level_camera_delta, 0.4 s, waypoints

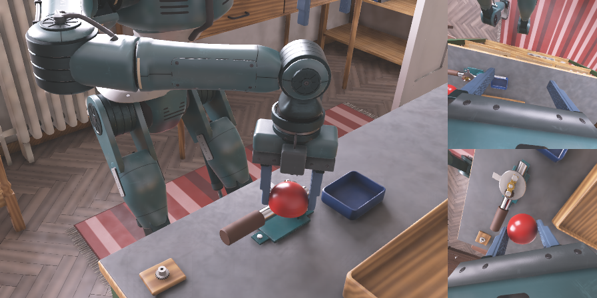R 99 455 530, 0 100 0, 98 0 -18, 57. L 198 295 898, 0 100 0, 79 0 62, 110. Base. Camera 586, 0 57 82, 100 0 0

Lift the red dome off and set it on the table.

R497562475500562500490 L500500500 B500500500
